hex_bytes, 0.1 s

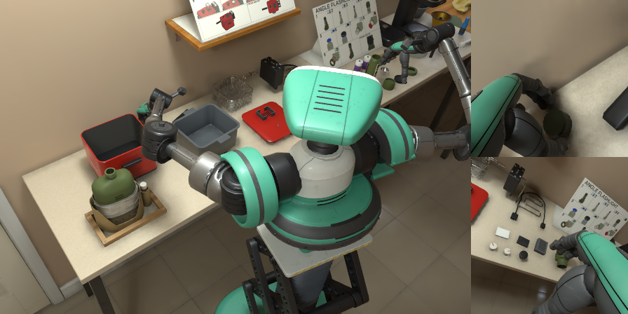R 567 803 1205, 0 100 0, -41 0 91, 96, tips 15 -12 123, 21 106 124, 4 106 125, -13 107 122, -28 104 102. L -285 1103 1242, 1 100 -1, 65 -1 -76, 52, tips 15 -13 124, 24 -80 125, 6 -80 126, -10 -40 67, -22 -39 60. Base. Camera 1985, 2 72 70, 100 -3 0

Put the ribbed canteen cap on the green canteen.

8008008008008008000008008008008008008008008008008008008008008008007F7803807800800800ACF8017EF801800821800800822801800800800800800800800800800
